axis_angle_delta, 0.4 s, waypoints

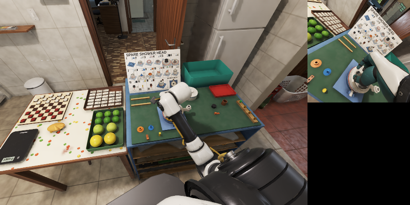R 436 -315 163, 0 0 -100, 98 -19 0, 10, tips 15 28 124, 16 65 126, 6 43 74, -10 40 66, -21 39 59. Base. Camera 61 -43 701, 59 -33 -73, -48 -87 0

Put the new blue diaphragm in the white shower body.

position: 0.2 6.5 -4.2; rotation: 0.02 -0.01 1.00 16.4; gripper: 0.2; thumb: 0.0 0.5 -0.1; index: 0.0 -0.6 -0.1; middle: 0.0 0.0 -0.1; ring: 0.0 0.0 -0.1; little: 0.0 0.0 0.0
base: 0.0 0.0 0.0
